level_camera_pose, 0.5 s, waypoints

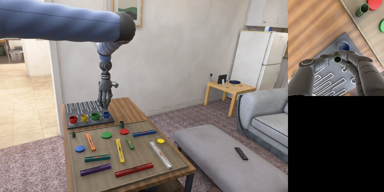R -227 513 1163, -1 100 -1, -33 -1 -95, 13, tips 0 -17 176, 15 17 178, -15 19 177. Base. Camera 616, 2 35 94, 100 -5 0
R443628541499600499467499405013t500500500i500500500m500500500 B500500500

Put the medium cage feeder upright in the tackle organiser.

R436636548499600500464500407000t500506498i500494498m500494498
